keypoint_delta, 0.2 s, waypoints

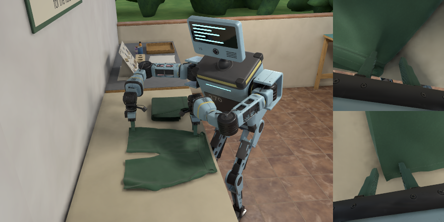R -242 935 1613, 0 100 1, 6 1 -100, 45. L 143 934 1547, -1 100 0, -6 0 100, 49. Base. Camera 1764, -1 46 89, 100 3 0

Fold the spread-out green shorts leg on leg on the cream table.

R500503500 L500503500
